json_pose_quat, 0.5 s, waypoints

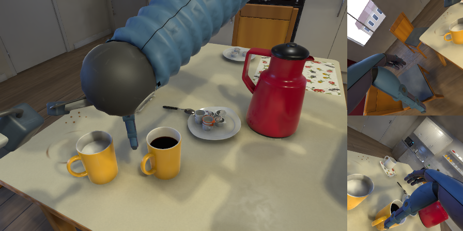R 786 -104 184, 15 -28 -95, 44 -84 32, 116, tips 15 -27 139, 23 111 142, 6 111 142, -10 111 138. L 761 247 235, 0 0 -100, -100 0 0, 116, tips 15 27 139, 23 -111 142, 6 -111 142, -10 -112 137. Camera 526 226 480, 37 -72 -59, -90 -44 -2
{"right": {"position": [0.786, -0.104, 0.184], "rotation": [0.154, 0.958, 0.237, 0.041], "gripper": 0.116, "thumb": [0.015, -0.027, 0.139], "index": [0.023, 0.111, 0.142], "middle": [0.006, 0.111, 0.142], "ring": [-0.010, 0.111, 0.138]}, "left": {"position": [0.761, 0.247, 0.235], "rotation": [0.001, 0.707, -0.707, -0.001], "gripper": 0.116, "thumb": [0.015, 0.027, 0.139], "index": [0.023, -0.111, 0.142], "middle": [0.006, -0.111, 0.142], "ring": [-0.010, -0.112, 0.137]}}

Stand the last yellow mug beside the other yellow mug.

{"right": {"position": [0.740, -0.131, 0.160], "rotation": [0.153, 0.953, 0.259, 0.039], "thumb": [0.016, -0.027, 0.139], "index": [0.023, 0.112, 0.141], "middle": [0.005, 0.112, 0.142]}, "left": {"rotation": [0.000, 0.707, -0.707, -0.001]}}
